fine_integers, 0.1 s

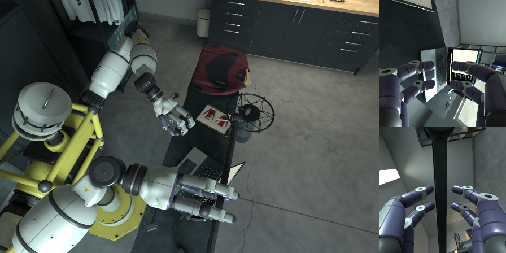R 883 -188 600, 99 2 -17, -17 19 -97, 51, tips 29 -38 235, 29 38 235, -29 38 235, -29 -38 235. L 641 267 190, 70 -31 -64, 58 -26 77, 40, tips 29 33 211, 29 -33 210, -29 -32 210, -29 33 210. Camera 823 -372 1247, -13 54 -83, 97 25 1
88308,-18800,59976,-11888,14172,-9827,5116,2946,-3835,23481,2948,3841,23450,-2948,3841,23450,-2948,-3824,23451,64082,26651,19002,19568,12724,5984,4039,2948,3299,21061,2948,-3299,21021,-2948,-3249,21040,-2948,3272,21022

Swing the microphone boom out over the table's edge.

88308,-18838,59979,-11892,14166,-9826,3054,2946,-2535,23481,2948,2641,23450,-2948,2641,23450,-2948,-2624,23451,64069,26746,18989,19669,12742,5980,4054,2948,3296,21061,2948,-3306,21011,-2948,-3251,21036,-2948,3277,21014
